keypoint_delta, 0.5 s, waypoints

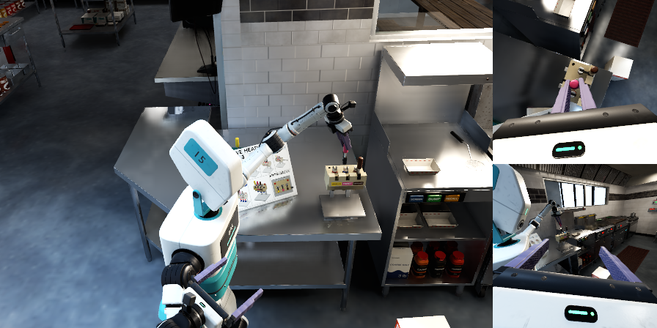R -52 954 825, 66 7 75, 72 23 -65, 128. L 410 1034 1640, 36 91 20, 46 1 -89, 20. Base. Camera 1397, -2 56 83, 100 4 0

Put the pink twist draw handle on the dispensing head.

R500500500 L512528463490500521507501484 B500500500
